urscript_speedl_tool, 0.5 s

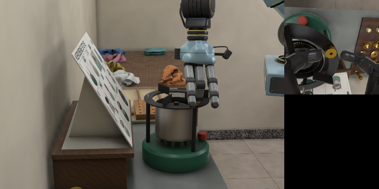R 155 345 1093, -2 99 -17, 4 -17 -99, 35, tips 0 -30 158, 30 121 160, 0 28 160, -30 122 159. Base. Camera 1369, 0 29 96, 100 0 0

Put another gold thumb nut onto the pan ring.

speedl(in_tool([0.007, -0.052, -0.105, 0.02, 0.01, -0.11]), a=5)
rq_move(196)
set_thumb([0.000, 0.000, 0.000])
set_index([0.000, 0.000, 0.000])
set_middle([0.000, 0.000, 0.000])
set_ring([0.000, 0.002, -0.001])
set_base([0.000, 0.000, 0.000])
